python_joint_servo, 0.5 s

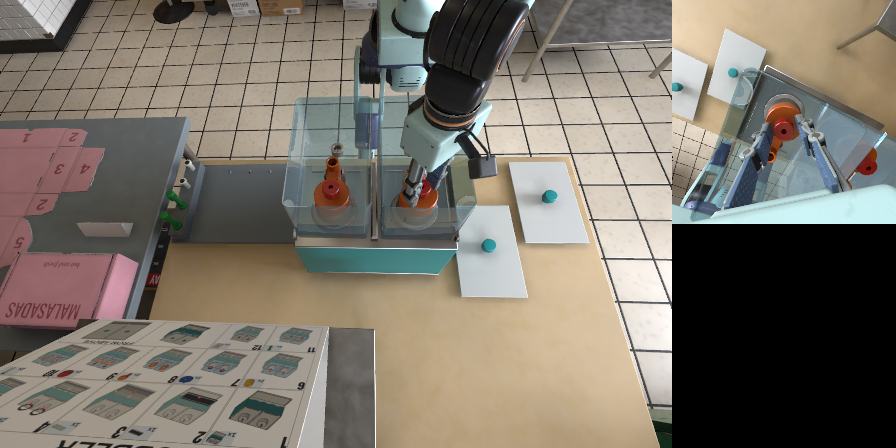R joints -38 40 -63 94 38 69 106, 535 -41 290, 0 -1 -100, 65 -76 0, 41. Torso joints 348. Base. Camera 827 -144 780, -41 -8 -91, -4 100 -7
arm.servo_j([-0.665, 0.705, -1.095, 1.642, 0.655, 1.213, 1.855])
arm.gripper.move(0.041)
torso.move(0.348)
base.move(0.000, 0.000, 0.000)

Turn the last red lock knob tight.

arm.servo_j([-0.532, 0.573, -0.844, 1.656, 0.460, 1.118, 0.864])
